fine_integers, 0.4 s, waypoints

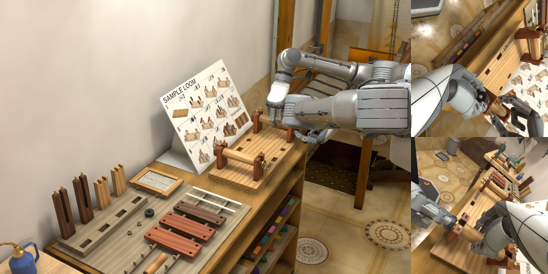R 662 -20 850, 3 -8 -100, -39 92 -8, 25, tips 14 26 134, 26 67 135, 7 68 135, -11 47 60. L 593 -58 841, 92 40 -1, 17 -38 91, 18, tips 16 -34 134, 27 -70 136, 5 -66 134, -12 -47 60. Base. Camera -424 1069 1678, 71 -49 -51, -58 -81 -2
66222,-2025,84993,-6161,30639,-1274,2541,1450,2579,13406,2587,6719,13523,723,6760,13519,-1148,4663,6030,59260,-5793,84091,13743,13557,17915,1812,1582,-3362,13358,2725,-7003,13588,516,-6587,13416,-1153,-4697,5998,0,0,0

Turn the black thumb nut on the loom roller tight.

66201,-2139,84781,-6181,30697,-1365,2782,1448,2468,13409,2601,6875,13521,725,6864,13521,-1152,4670,6032,59241,-5723,84090,13773,13528,17974,2047,1582,-3311,13409,2732,-7118,13592,530,-6736,13437,-1156,-4704,6000,7,2,0
